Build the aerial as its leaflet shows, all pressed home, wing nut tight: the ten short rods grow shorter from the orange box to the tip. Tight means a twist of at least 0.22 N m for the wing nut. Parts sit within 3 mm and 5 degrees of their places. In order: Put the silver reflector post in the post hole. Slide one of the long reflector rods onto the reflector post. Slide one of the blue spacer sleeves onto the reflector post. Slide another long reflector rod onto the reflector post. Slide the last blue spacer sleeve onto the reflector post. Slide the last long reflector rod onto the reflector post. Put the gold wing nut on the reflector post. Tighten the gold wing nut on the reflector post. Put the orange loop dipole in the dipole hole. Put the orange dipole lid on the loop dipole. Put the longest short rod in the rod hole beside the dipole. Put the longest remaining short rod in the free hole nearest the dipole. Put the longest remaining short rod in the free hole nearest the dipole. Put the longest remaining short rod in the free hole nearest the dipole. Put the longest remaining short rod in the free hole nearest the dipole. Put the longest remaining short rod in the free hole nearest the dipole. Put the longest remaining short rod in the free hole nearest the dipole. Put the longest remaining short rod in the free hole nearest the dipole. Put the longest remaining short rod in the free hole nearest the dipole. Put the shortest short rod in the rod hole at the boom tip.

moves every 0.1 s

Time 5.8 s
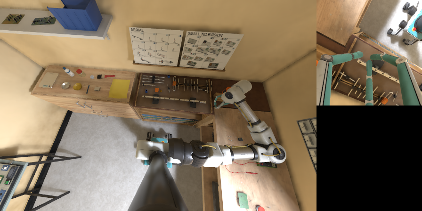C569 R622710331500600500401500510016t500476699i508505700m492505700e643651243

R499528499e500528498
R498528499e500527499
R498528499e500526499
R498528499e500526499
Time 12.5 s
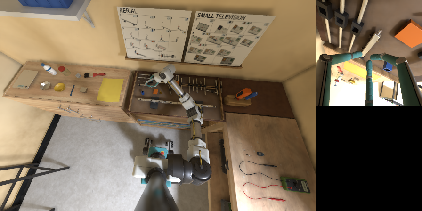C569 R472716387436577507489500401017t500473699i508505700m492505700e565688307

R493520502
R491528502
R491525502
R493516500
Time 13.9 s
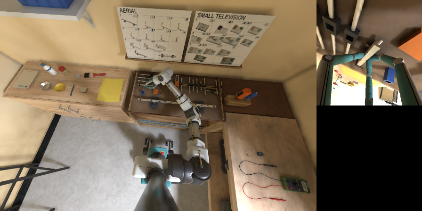C569 R469725388436577507489500401007t500479699i504502700m496502700e562692306

Rt500533486i460477473m540477473
Rt500531488
hold
hold
R501494499
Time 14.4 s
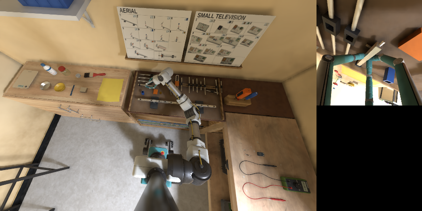C569 R469726388436577507489500401005t500481698i503502699m497502699e562692306

R505485498
R508477495495505499500
R509475490487514499500
R507475484478523499500
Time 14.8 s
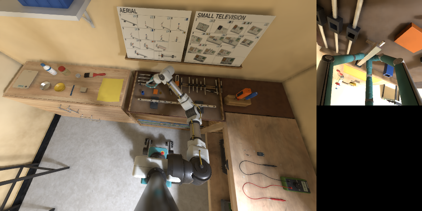C569 R472720387437577506484495401005t500481698i503502699m497502699e564690307

R506474480472531500500
R505472477469535501500
R504470476467538501500
R502471475467539502500
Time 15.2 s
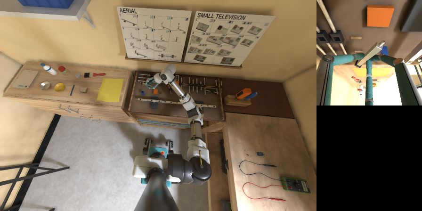C569 R474711380438578504449464422005t500481698i503502699m497502699e566689306

R500471476467539502500
R498473475467539503500
R496473476467539503500
R494475476466539504500
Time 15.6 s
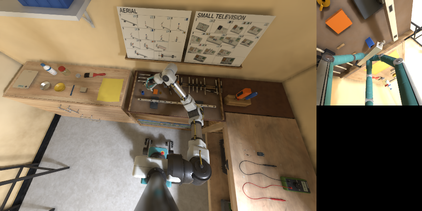C569 R474702372437578503425441470005t500481698i503502699m497502699e568691306

R492476476466540504500
R490479476466540505500
R489481476466540506500
R487484476465539507500
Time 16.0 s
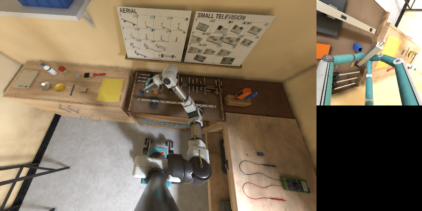C569 R472695365435576502427436523005t500481698i503502699m497502699e567693305

R486486477464539507500
R484490477463539507500
R482492478463538507500
R481496478463537508500
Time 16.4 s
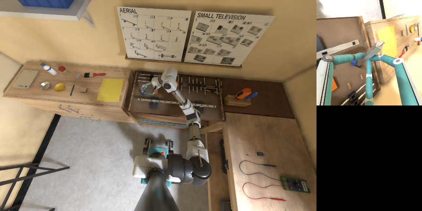C569 R466691357429571503460456580005t500481698i503502699m497502699e564699302

R481499480463537508500
R482502482466533508500
R484504485472526506500
R489504490480518504500
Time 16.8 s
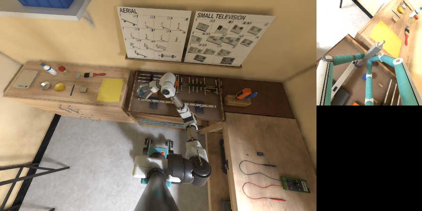C569 R460691351425566505495487599005t500481698i503502699m497502699e559707298

hold
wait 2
R499499499
hold
R499502499501501500500
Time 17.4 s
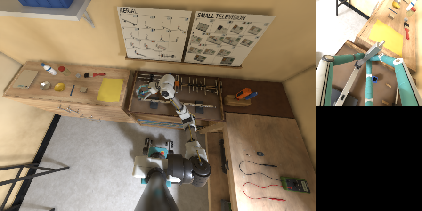C569 R459692350424565505507500600005t500481698i503502699m497502699e558708297

R500508500504502500500
R500514501
R500516500503501500500
R499513500
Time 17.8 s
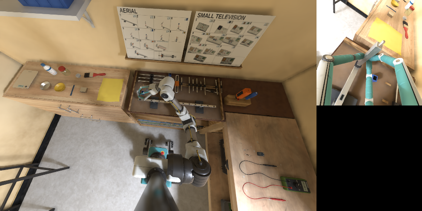C569 R459695351424564508508497600005t500481698i503502699m497502699e559711295

R499509499
Rm538478475
hold
R499508500500500498500
